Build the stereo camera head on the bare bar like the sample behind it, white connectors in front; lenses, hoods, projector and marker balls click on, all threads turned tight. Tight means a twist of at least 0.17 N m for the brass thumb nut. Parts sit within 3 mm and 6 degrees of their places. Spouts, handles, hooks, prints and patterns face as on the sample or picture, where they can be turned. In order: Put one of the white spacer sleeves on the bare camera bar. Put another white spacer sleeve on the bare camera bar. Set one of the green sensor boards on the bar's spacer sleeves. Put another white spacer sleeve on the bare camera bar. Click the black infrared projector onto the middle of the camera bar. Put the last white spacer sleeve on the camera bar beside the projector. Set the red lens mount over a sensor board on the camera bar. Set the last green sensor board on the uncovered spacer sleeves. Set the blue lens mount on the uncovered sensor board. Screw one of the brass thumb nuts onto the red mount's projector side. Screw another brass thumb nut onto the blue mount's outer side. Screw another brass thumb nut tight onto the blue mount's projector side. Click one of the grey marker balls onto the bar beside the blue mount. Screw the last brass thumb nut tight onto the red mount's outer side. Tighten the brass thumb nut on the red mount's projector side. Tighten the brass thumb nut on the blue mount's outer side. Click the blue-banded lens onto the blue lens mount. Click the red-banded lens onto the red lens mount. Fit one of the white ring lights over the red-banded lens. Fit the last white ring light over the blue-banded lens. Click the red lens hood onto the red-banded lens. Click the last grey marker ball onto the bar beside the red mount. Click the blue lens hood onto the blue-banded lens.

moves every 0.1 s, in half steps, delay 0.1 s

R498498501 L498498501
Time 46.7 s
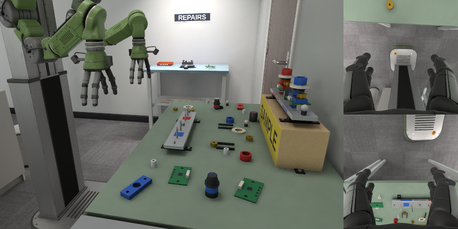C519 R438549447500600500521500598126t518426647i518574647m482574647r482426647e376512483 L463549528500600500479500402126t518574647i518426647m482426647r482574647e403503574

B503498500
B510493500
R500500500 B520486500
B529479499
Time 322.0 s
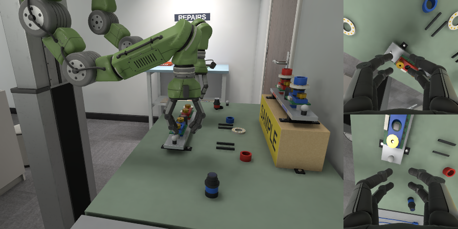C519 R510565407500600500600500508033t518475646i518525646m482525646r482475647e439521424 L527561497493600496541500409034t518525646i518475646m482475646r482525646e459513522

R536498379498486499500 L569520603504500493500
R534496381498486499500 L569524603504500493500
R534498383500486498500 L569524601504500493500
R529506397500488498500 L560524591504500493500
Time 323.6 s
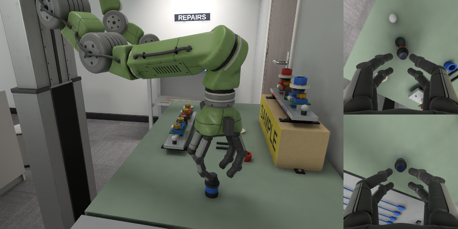C519 R523571364500600500597500525033t518475646i518525646m482525646r482475647e456510405 L552571533500600500541500409034t518525646i518475646m482475646r482525646e475511530

hold
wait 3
R498502500e504510499 L496504499e502510500
R496510501 L495510497
R496520501 L494520493
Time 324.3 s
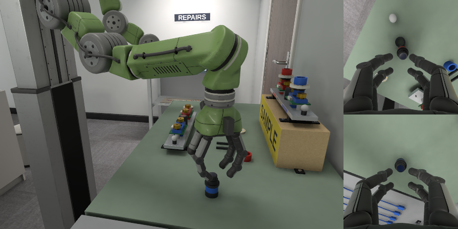C519 R523571364500600500597500525033t518475646i518525646m482525646r482475647e456511405 L552571533500600500541500409034t518525646i518475646m482475646r482525646e474512530

R498524500t500502500i500498500m500498500r500503500 L494526491t500498500i500502500m500502500r500498500
R499524502t500508500i500493500m500492500r500508500 L492526494t500493500i500508500m500508500r500492500
R498516500t500502499i500497499m500496499r500504499 L497516497t500497500i500501500m500502500r500499500
Rt500511496i500484495m500483494r500517494 Lt500493498i500511497m500511497r500489497
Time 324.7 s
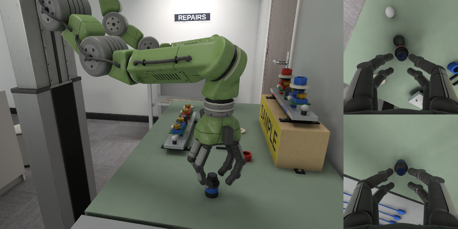C519 R523577365500600500597500525025t518480646i518521646m482521646r482479647e456512405 L551577531500600500541500409026t518521646i518479646m482479646r482521646e473514530

Rt500503500i500498500m500497500r500503500 Lt500499500i500501500m500501500r500498500
Rt500497502i500504502m500499502r500501502 Lt500497501i500503501m500503501r500497501
Rt500503499i500494499m500498500r500502500 L497498503t500503501i500497501m500501501r500499501
Rt500514494i500478491m500481491r500519491 Lt500494498i500510497m500510497r500490497
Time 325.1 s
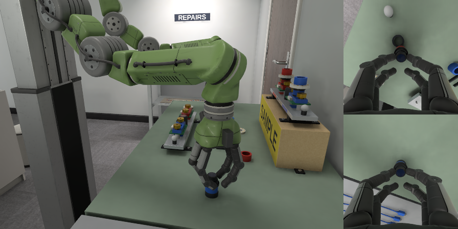C519 R523577364500600500597500525022t518481646i518519646m482515645r482485646e456512405 L551577531500600500541500409021t518519646i518481646m482482646r482517646e473514530

Rt500526487i500463480m500467480r500534480 Lt500482493i500526489m500525489r500475489
Rt500526487i500464479m500471482r500529482 Lt500473487i500537480m500534480r500466480
Ri500465480m500476485r500525485 Li500536479
Rt500524488i500467482m500477487r500523487 L498498500t500475488i500533482m500523487r500477486
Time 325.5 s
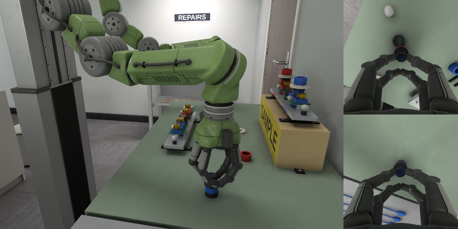C519 R523577364500600500597500525016t518483645i518515645m482505641r482495641e456512405 L551577531500600500541500409016t518517646i518485645m482495642r482505642e473514530

Rt500523489i500468483m500478488r500522487 Lt500478490i500530484m500520489r500480489
R499494502t500522490i500469484m500479489r500520488 L498494500t500480491i500528486m500517491r500483491
R499486502t500521490i500470485m500480489r500520489 L498488500t500481492i500527488m500516492r500484492
R497466505t500520491i500471486m500481490r500518490 L498470499t500482492i500525488m500515492r500485492
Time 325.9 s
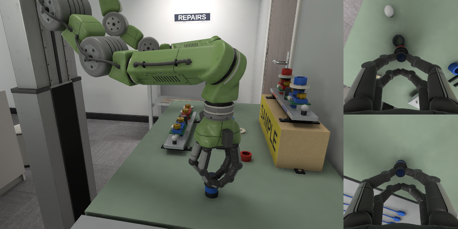C519 R523577364500600500597500525016t518484645i518516645m482505642r482495642e456512405 L551577531500600500541500409016t518517646i518485645m482495642r482505642e473514530

R494440510500498500500i500472486m500482490 L493448496t500483493i500525489m500514493r500486493
R490420529500496500500t500519492i500473487m500483491r500517491 L484426483i500524489m500513493r500487493
R484410557500494500500t500518492m500484491r500516491 L467414463t500484494i500523490m500512494r500488494
R477422585500492502500i500474488m500484492 L452420443t500485494m500511495
